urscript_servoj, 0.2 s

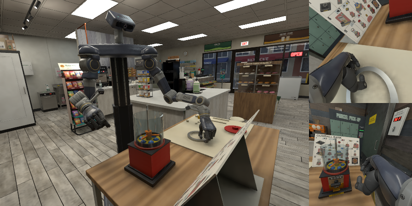R joints 56 9 -49 105 44 -52 -3, 536 -148 1086, 35 55 -76, 92 -6 38, 8, tips 17 31 106, 18 64 108, 7 43 74, -10 40 66, -21 39 59. L joints 62 33 -54 66 53 -59 -34, 531 348 910, -3 -14 -99, -97 24 0, 16, tips 17 -25 106, 17 -69 108, 6 -43 74, -10 -40 66, -22 -39 60. Torso joints 748. Base. Camera 1130 -170 1314, -91 35 -22, 37 93 -4
servoj([0.9779, 0.1557, -0.8528, 1.8256, 0.7725, -0.9089, -0.0494]) # right
rq_move(234) # right
set_thumb([0.017, 0.031, 0.106]) # right
set_index([0.018, 0.064, 0.108]) # right
set_middle([0.007, 0.043, 0.074]) # right
set_ring([-0.010, 0.040, 0.066]) # right
set_little([-0.021, 0.039, 0.059]) # right
servoj([1.0856, 0.5680, -0.9346, 1.1583, 0.9200, -1.0353, -0.5916]) # left
rq_move(212) # left
set_thumb([0.017, -0.025, 0.106]) # left
set_index([0.017, -0.069, 0.108]) # left
set_middle([0.006, -0.043, 0.074]) # left
set_ring([-0.010, -0.040, 0.066]) # left
set_little([-0.022, -0.039, 0.060]) # left
set_torso([0.748])
set_base([0.000, 0.000, 0.0000])

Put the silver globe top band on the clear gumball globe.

servoj([0.9766, 0.1574, -0.8532, 1.8240, 0.7723, -0.9077, -0.0481]) # right
set_thumb([0.018, 0.030, 0.106]) # right
set_little([-0.021, 0.040, 0.059]) # right
servoj([1.0774, 0.5611, -0.9322, 1.1349, 0.9237, -1.0135, -0.6090]) # left
set_index([0.016, -0.069, 0.107]) # left
set_middle([0.006, -0.044, 0.074]) # left
set_little([-0.021, -0.040, 0.060]) # left
set_base([0.000, 0.000, -0.0002])
